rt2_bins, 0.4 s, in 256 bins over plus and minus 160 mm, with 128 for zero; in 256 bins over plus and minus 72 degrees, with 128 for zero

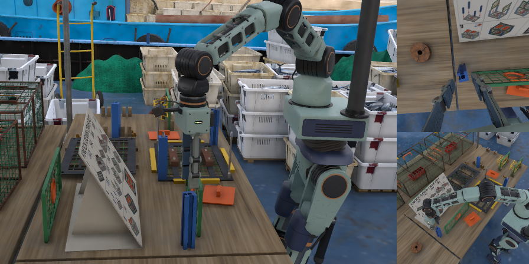R 437 507 200, 0 0 -100, 31 -95 0, 46. Base. Camera 448 1651 681, -2 -95 -31, -100 1 4

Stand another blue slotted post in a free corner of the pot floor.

0 128 128 119 128 128 128 170 128 128 128
